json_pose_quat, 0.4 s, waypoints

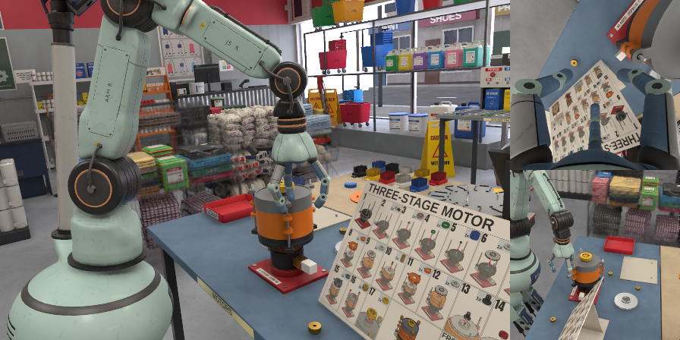R 305 -237 1053, 0 0 -100, 99 17 0, 74, tips 0 -45 146, 39 23 146, -39 22 147. Base. Camera -186 -898 1327, 50 83 -24, 85 -53 -8
{"arm": {"position": [0.305, -0.237, 1.053], "rotation": [0.003, 0.644, 0.765, 0.000], "gripper": 0.074, "thumb": [0.000, -0.045, 0.146], "index": [0.039, 0.023, 0.146], "middle": [-0.039, 0.022, 0.147]}, "base": [0.000, 0.000, 0.000]}

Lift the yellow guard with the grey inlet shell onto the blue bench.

{"arm": {"position": [0.372, -0.091, 1.080], "rotation": [-0.002, 0.707, 0.707, 0.003], "index": [0.039, 0.022, 0.146], "middle": [-0.038, 0.022, 0.146]}}
